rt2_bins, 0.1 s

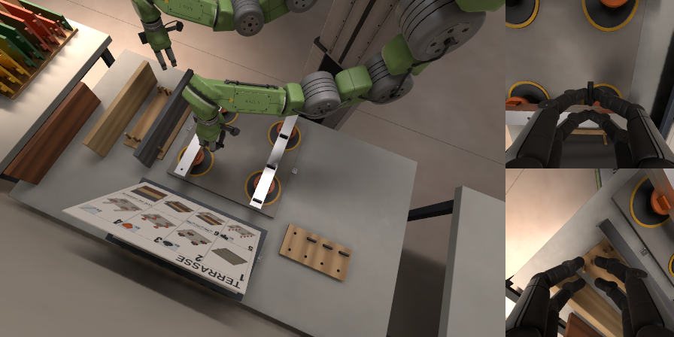R 447 -387 979, 0 -1 -100, 18 98 -1, 13, tips 19 -15 146, 18 15 146, -18 15 146, -18 -15 146. L 489 -24 965, -1 1 -100, 87 50 0, 2, tips 19 10 145, 18 -8 146, -18 -5 145, -18 4 145. Base. Camera 634 304 1691, -25 -23 -94, -79 61 6

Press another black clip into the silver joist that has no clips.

0 128 128 128 128 128 128 227 128 128 128 128 128 128 128 128 128 128 128 128 134 111 128 128 128 128 255 128 128 128 128 128 128 128 128 128 128 128 128 128 128 128
